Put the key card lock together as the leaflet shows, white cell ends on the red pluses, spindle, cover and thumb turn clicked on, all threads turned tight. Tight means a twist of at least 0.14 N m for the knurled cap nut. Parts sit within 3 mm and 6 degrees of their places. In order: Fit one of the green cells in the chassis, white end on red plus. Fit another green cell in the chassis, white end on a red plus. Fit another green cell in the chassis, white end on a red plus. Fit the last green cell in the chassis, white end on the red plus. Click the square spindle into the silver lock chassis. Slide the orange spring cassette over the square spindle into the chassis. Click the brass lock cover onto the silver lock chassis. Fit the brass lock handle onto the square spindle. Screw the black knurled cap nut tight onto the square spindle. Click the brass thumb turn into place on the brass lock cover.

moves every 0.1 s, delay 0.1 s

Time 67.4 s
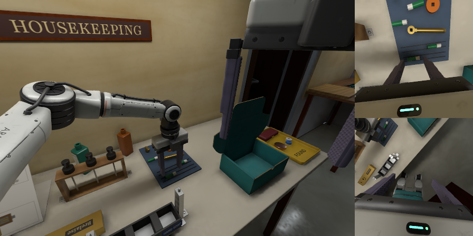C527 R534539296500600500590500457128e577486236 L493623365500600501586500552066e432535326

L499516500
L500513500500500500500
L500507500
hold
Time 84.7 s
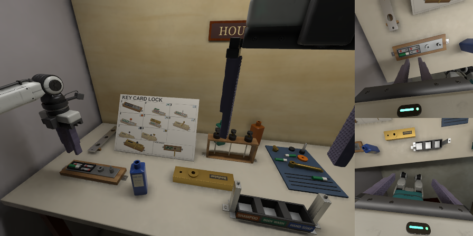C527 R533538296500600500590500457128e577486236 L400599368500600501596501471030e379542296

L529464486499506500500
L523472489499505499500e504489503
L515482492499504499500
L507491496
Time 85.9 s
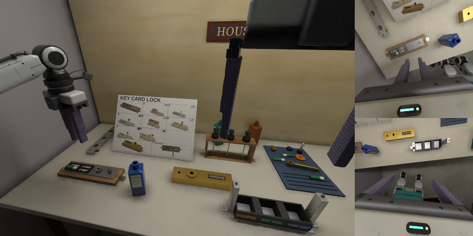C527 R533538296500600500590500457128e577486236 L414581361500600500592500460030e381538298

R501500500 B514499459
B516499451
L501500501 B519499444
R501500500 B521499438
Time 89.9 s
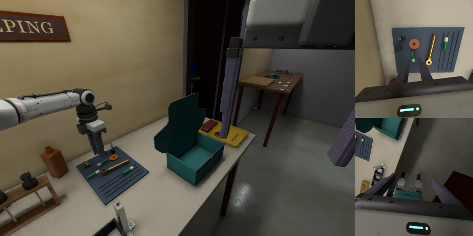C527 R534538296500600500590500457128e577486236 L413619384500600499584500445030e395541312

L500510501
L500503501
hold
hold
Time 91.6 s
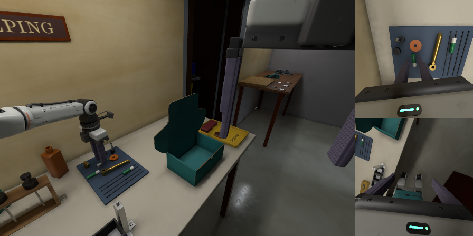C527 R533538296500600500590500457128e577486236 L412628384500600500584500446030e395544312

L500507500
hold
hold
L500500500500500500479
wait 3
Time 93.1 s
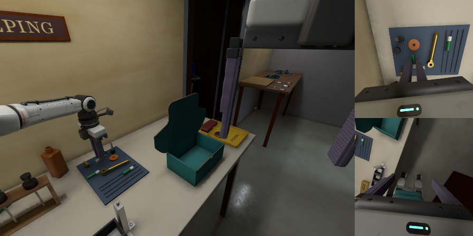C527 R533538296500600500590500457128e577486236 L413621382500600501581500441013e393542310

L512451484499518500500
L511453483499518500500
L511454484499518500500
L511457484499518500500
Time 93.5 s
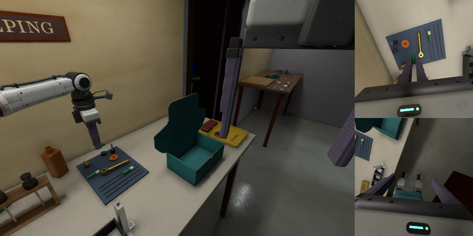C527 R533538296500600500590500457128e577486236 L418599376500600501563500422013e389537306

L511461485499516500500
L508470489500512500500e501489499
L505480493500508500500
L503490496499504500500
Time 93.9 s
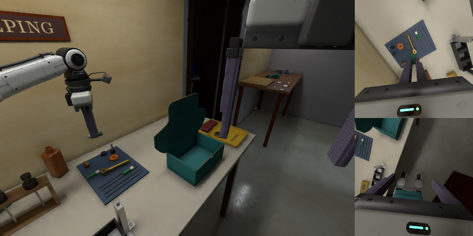C527 R533539296500600500590500457128e577486236 L422582370500600501543500410013e388533305

hold
L500500501500500500500
hold
hold
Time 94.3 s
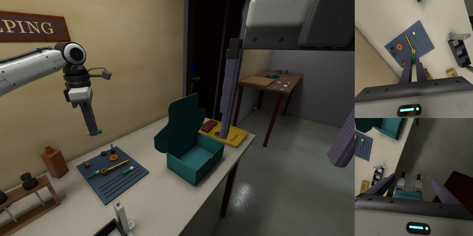C527 R533539296500600500590500457128e577486236 L423580369500600500540500408013e389532305

B498500505
B495500514
B492500524
L498500499 B490500533
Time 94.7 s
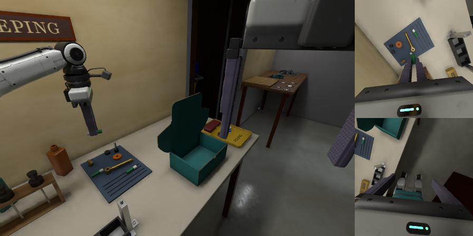C527 R533539296500600500590500457128e577486236 L423580369500600500540500408013e390532306

R499500500 B487499542
B484499550
B481499557
L499500499 B479499563
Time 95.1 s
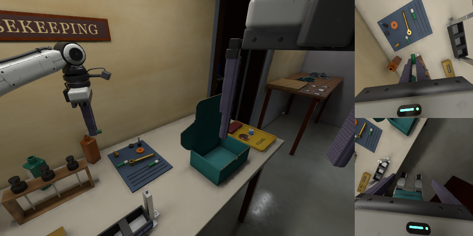C527 R533539296500600500590500457128e578486235 L422580369500600500540500408013e391532308

R499500500 L499500499 B477499569
B476498574
B475498577
B475498579
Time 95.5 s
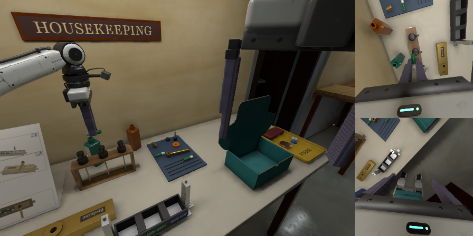C527 R533539296500600500590500457128e578486235 L422580369500600500540500408013e392532309

B475498580
L499500500 B474498580
B475498578
B476498575
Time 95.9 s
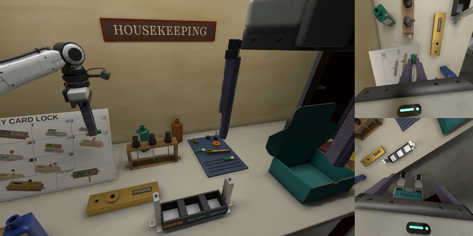C527 R533539296500600500590500457128e578486235 L422580369500600500540500408013e392532309

R500500500 L501500500 B477499571
B478499566
B480499561
B483499554
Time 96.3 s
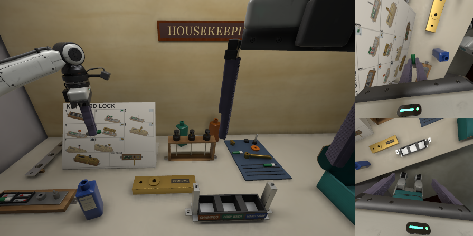C527 R533539296500600500590500457128e578486236 L422580369501600500540500408013e391532308

R502500500 B486499546
L502500501 B488499537
B491500528
B494500518
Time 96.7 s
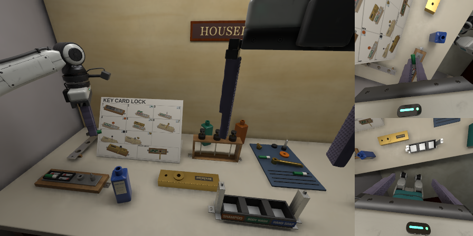C527 R533539296500600500590500457128e577486236 L423580369501600500540500408013e390532306

L501500501 B497500508
R501500500 L502500501
hold
hold
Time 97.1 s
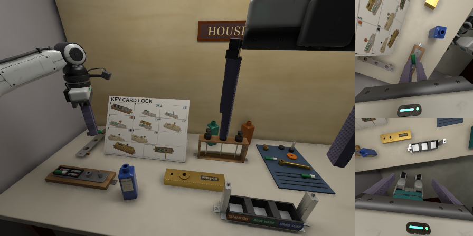C527 R533539296500600500590500457128e577486236 L423580369500600500540500408013e388532305

R500500500
hold
hold
R500500500 L497494500500502500500
L492492500500504500500
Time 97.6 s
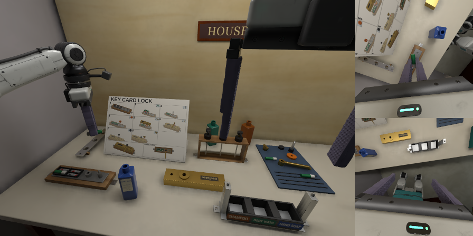C527 R534539296500600500590500457128e577486236 L423580369500600500540500408013e389532305

L482507500500509500500
L473526500500514500500
L468537499500516500500
L468538500500516500500
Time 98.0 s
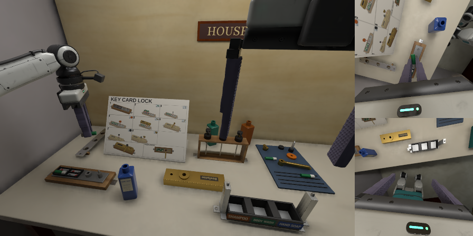C527 R533539296500600500590500457128e577486236 L416583369500600500527500404013e386535303

L470538500500516500500
L470538500501515501500
L471538500501514500500
L474537500501514500500
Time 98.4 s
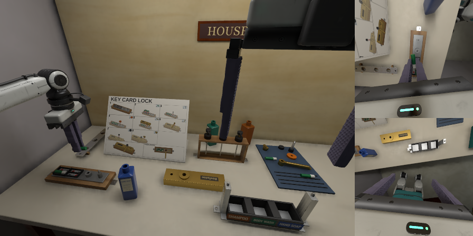C527 R533539296500600500590500457128e577486236 L402600369500600500504500400013e380542298

L479536500500511500500
L484533500500508501500
L491526500501505500500
L496519500501502500500
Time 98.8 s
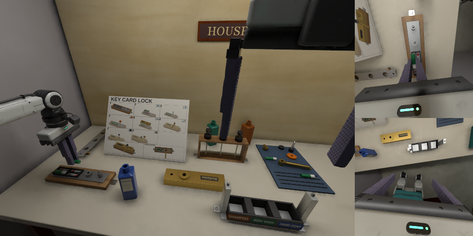C527 R533539296500600500590500457128e577486236 L393616369500600499487500401013e378545295

L499510500
L500503500
hold
hold
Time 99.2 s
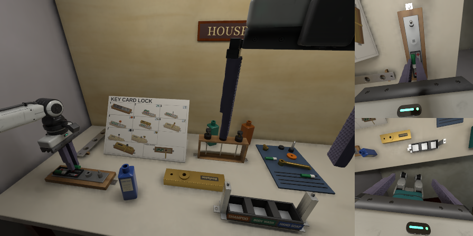C527 R533539296500600500590500457128e577486236 L391621369500600500485500401013e378546295

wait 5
L501500501
hold
hold
hold
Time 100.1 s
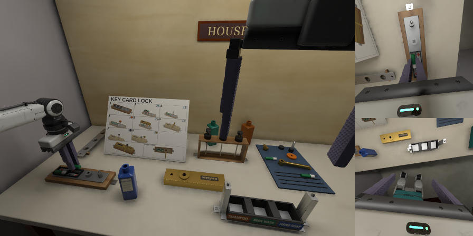C527 R533539296500600500590500457128e577486236 L392621369500600500485500401013e378546295

L499504500500501500500
L499509500
L500511500
L500509500500500500510
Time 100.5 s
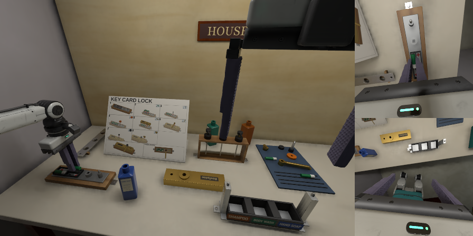C527 R533539296500600500590500457128e577486236 L391624369500600500484500401013e378546295

L500505500
hold
hold
hold
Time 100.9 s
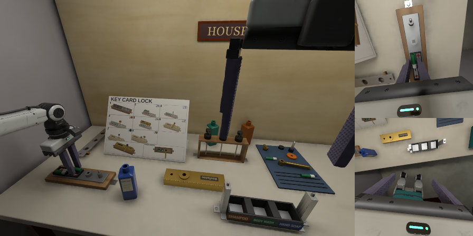C527 R533539296500600500590500457128e577486236 L391626369500600500484500401023e379547296

hold
L500499500
L500494500
L500489500
L500490500
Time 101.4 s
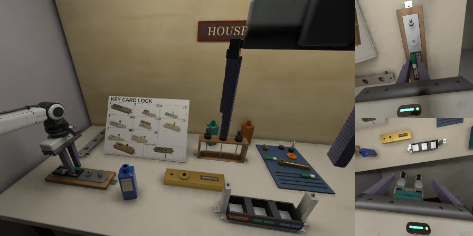C527 R533539296500600500590500457128e577486236 L391624369500600500484500401023e379547295

L500495500
hold
L500500500
L500500500499500500483
hold
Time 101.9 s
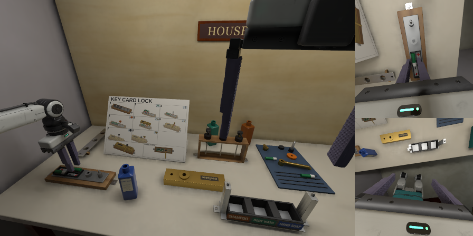C527 R533539296500600500590500457128e577486236 L391622369500600500484500401023e378546295

hold
hold
hold
hold
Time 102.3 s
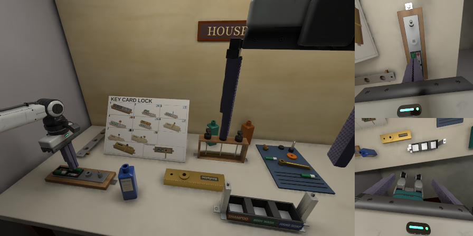C527 R533539296500600500590500457128e577486236 L391622369500600499484499401002e379546296

L500502500
L500506500
L500509500
L500510500
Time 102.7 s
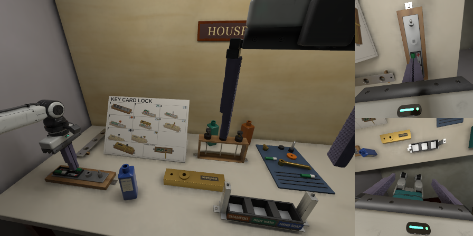C527 R533539296500600500590500457128e577486236 L391623369500600500484500401002e379546296

L500513500
L499515500
L500502501
hold
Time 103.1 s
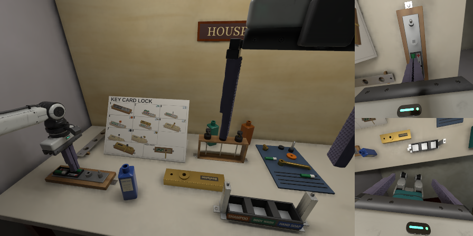C527 R533539296500600500590500457128e577486237 L391624369500600500484500401002e379547296

hold
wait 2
L500500501
L501492501
L504481501501501500540
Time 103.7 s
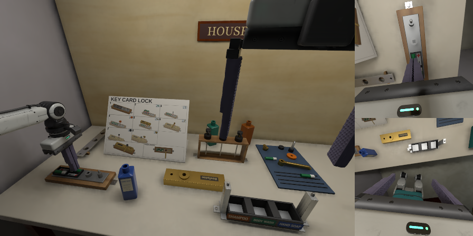C527 R533539296500600500590500457128e577486236 L392624369500600499484499401002e379547296

L514470500501504500540
L525464500500507500540
L532464501500509500540
L535466501500510500540
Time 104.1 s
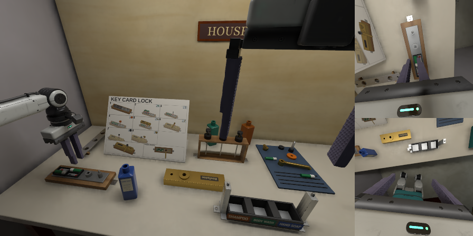C527 R533539296500600500590500457128e577486236 L399611369500600500477500403032e379545296

L536468501500511500524
L537469501500511500500
L538469501500511500500
L538470501499510500500e516483514
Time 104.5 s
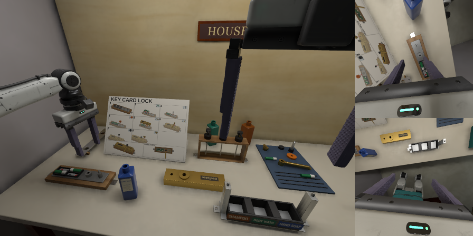C527 R533539296500600500590500457128e577486236 L415597370500600501461501408066e383541301

L535472501499510500500
L531474501500509500500
L524481500500507499500
L516488500500504499500
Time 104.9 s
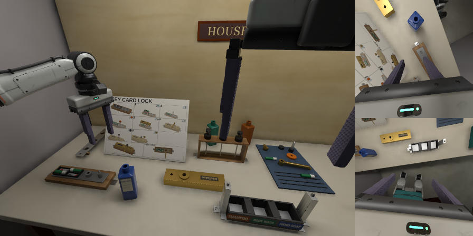C527 R533539296500600500590500457128e577486236 L430585370500600501449500414066e390535307

L508495500
L502498500500501500500
hold
hold
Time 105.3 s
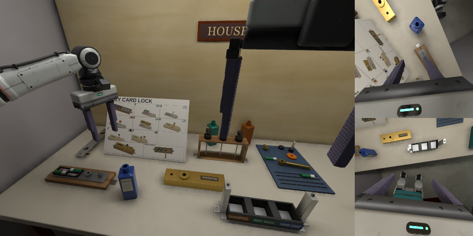C527 R533539296500600500590500457128e577486236 L433582370500600500446500416066e393533309

hold
hold
hold
L499501500
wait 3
B501500497
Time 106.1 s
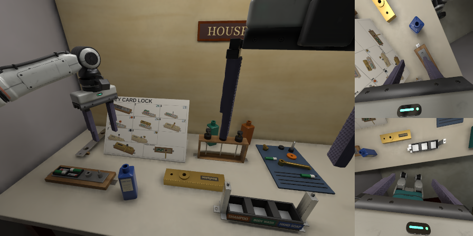C527 R533539296500600500590500457128e577486236 L433583370500600500446500416066e392533309

B504500490
B508500478
L502500501 B512500466
B515499456
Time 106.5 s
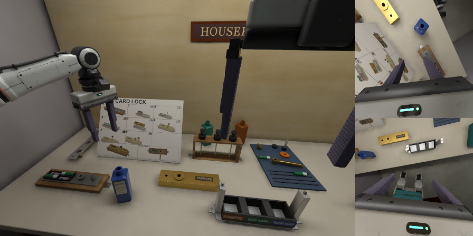C527 R534539296500600500590500457128e577486237 L433583370500600501446501416066e391533307

R501500500 B518499447
L501500500 B521499439
R501500500 B524499432
L501501501 B526498427
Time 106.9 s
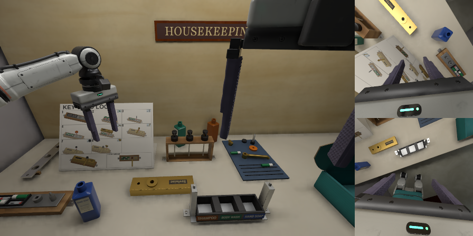C527 R534539296500600500590500457128e576486237 L433583370500600500446500416066e390533305

B526498424
B526498423
R501500499 L501499499 B526498424
B526498426
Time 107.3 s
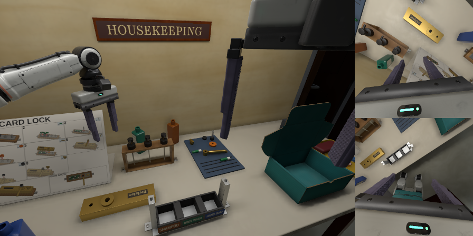C527 R534539296500600500590500457128e576486237 L433583370500600500446500416066e390533305

B525498430
B522499435
R499500499 B519499443
L498499499 B517499452
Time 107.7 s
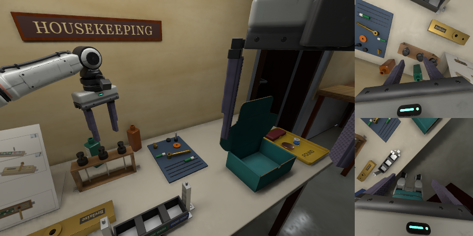C527 R534539296500600500590500457128e576486237 L433583370500600500446500416066e390533306

B514499462
L499500500 B510500472
R499499500 B505500483
R498499500 L497500499
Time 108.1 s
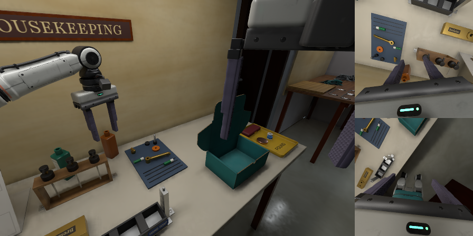C527 R534539296500600500590500457128e577486236 L433583370500600500446500416066e392533308

L498500499
hold
hold
hold
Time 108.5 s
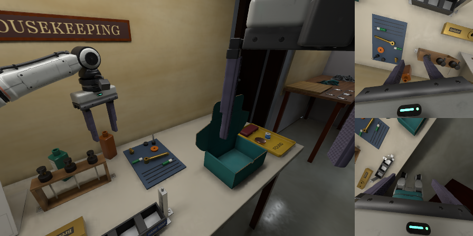C527 R534539296500600500590500457128e577486236 L433583370500600500446500416066e393533309

hold
L504508504500502500500
L510518509500505500500
L516528515500508500500
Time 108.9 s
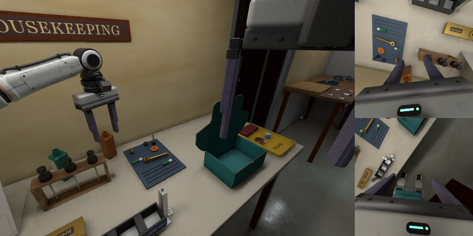C527 R534539296500600500590500457128e577486237 L434585371500600500444500417066e393534309

L520534518500510500500
L522538520500511500500
L523538520500511500500
L522538520501511500500
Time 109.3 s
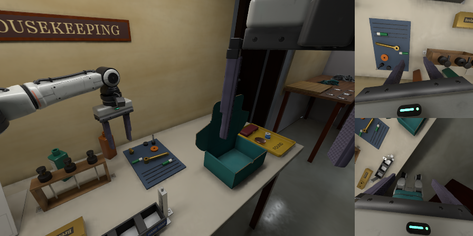C527 R534539296500600500590500457128e577486236 L443600379500600499432499427066e401537315

L520537519501510500500e524510514
L516536515501508500500e522508512
L513534511501507500500e518510509
L507527507e510511505
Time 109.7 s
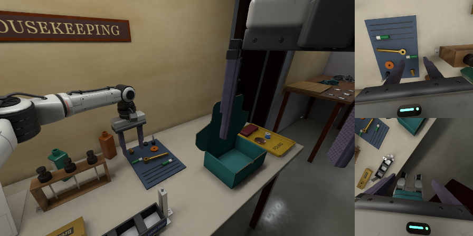C527 R534539296500600500590500457128e577486236 L451616386499600500423499437066e411541322

L503518504
L501509501
hold
hold
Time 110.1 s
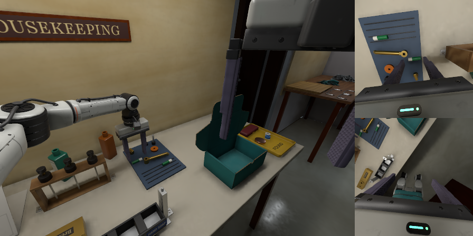C527 R534539296500600500590500457128e577486236 L452624387500600500421500438066e415545323

L500499500500501500500
hold
L500500500
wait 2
L499507500500501499500
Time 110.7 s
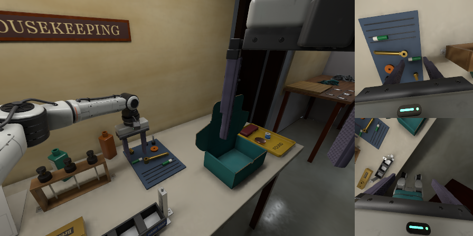C527 R534539296500600500590500457128e577486236 L452623387500600500421500439066e415545323

L498513499500502499500
L498515499
L500513500
L501508500
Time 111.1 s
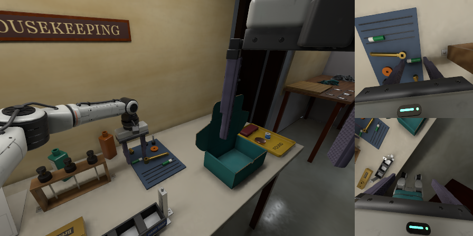C527 R534539296500600500590500457128e577486236 L452629387501600500420500440066e414547323

hold
hold
L499499500500500500479
hold
L500500500
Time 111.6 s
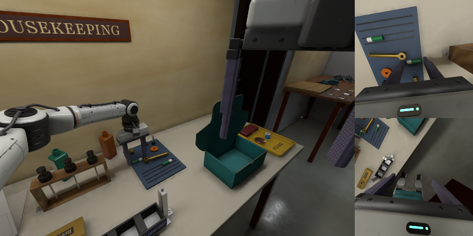C527 R534539296500600500590500457128e577486236 L452630387501600500420500440066e414548323

hold
hold
hold
L500498500
L499489499500499500500
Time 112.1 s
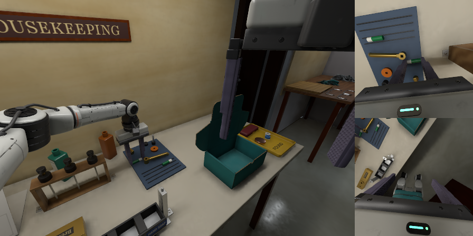C527 R534539296500600500590500457128e577486236 L452630387500600500420500441049e414548323

L498477497500496500500
L495468491500490500500
L491464486500485501500
L489466483499482500500e481485490
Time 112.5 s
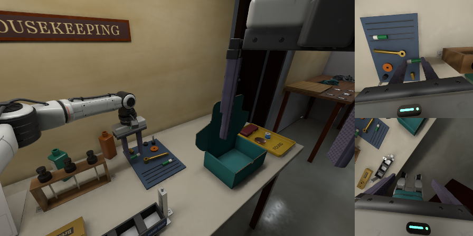C527 R534539296500600500590500457128e577486236 L450619384500600501426501432049e411544322

L489470483499482500500e482487489
L489472483499482500500e483489489
L489473483499482500500
L489475483499482500500
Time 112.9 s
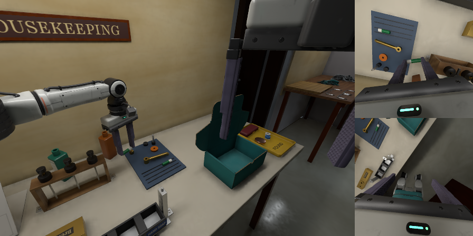C527 R534539296500600500590500457128e577486236 L445606377500600501448501415049e402539316

L489476484499482500500
L489475484500481500500
L489475483500481500500
L489476483499482500500
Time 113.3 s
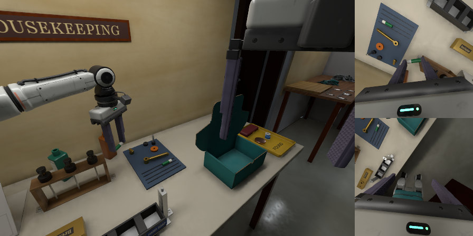C527 R534539296500600500590500457128e577486236 L440595370500600501474501404049e395536311

L489476483499482500500
L490477484499483500500
L491479486499484500500
L493484489499488500500
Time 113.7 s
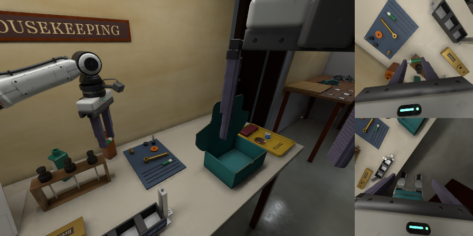C527 R534539296500600500590500457128e577486236 L436584363500600500500500400049e390536307

L495489493500492500500
L497495496
hold
hold
